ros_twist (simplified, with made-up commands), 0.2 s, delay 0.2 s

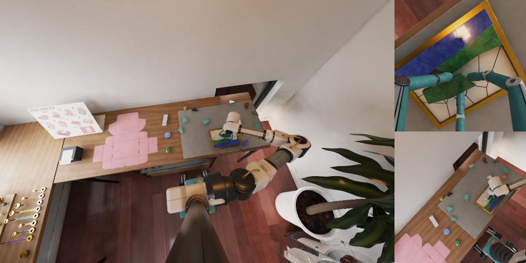R 411 -318 922, 0 0 -100, 89 45 0, 31, tips 0 -22 198, 18 10 198, -20 12 199. Base. Camera 35 -20 1970, 40 -6 -92, -17 -99 0

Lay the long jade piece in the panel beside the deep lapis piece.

twist: {linear: {x: -0.004, y: -0.008, z: -0.006}, angular: {x: 0.00, y: 0.00, z: 0.00}}
gripper: {position: 0.017}
thumb: {thumb_x: 0.000, thumb_y: 0.000, thumb_z: 0.000}
index: {index_x: -0.003, index_y: 0.006, index_z: 0.000}
middle: {middle_x: -0.005, middle_y: -0.006, middle_z: 0.000}
cmd_vel: {linear: {x: 0.000, y: 0.000}, angular: {z: 0.00}}
